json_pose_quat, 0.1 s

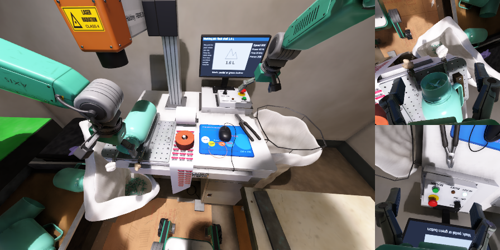R 690 -272 330, 38 0 -93, -1 100 0, 116. L 340 269 277, 0 29 -96, 0 96 29, 116. Base. Head 5 45. Camera 125 -5 641, 70 7 -71, 9 -100 -1
{"right": {"position": [0.690, -0.272, 0.330], "rotation": [0.191, -0.004, 0.982, 0.001], "gripper": 0.116}, "left": {"position": [0.340, 0.269, 0.277], "rotation": [0.000, -0.001, 0.989, 0.149], "gripper": 0.116}, "base": [0.000, 0.000, 0.000], "head": [0.089, 0.785]}

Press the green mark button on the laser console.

{"done": true}
